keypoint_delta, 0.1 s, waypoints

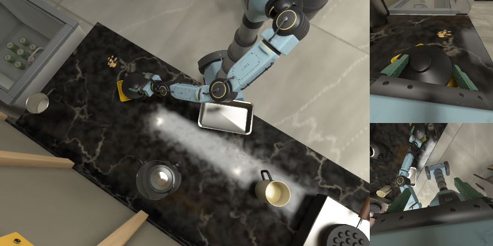R -7 497 585, 0 100 0, -21 0 98, 110. L -260 1149 473, -80 47 37, 51 23 83, 110. Camera 1199, -1 98 21, 100 1 0

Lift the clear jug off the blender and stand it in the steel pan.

R500500500 L504472505499501498501501497
